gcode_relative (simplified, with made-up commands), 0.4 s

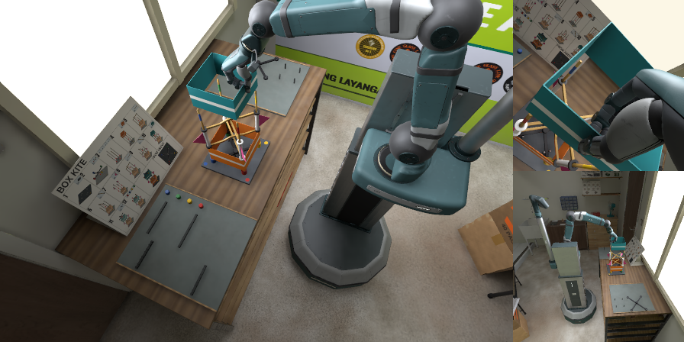R 67 -492 421, 0 21 -98, -1 -98 -21, 0, tips 15 32 126, 20 42 113, 5 43 112. Base. Camera 625 -185 1076, -43 -22 -88, -39 92 -3

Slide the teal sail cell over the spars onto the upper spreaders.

G91 G1 X-0.7 Y2.1 Z-17.9 A-1.0 B0.3 C0.6 S0.0
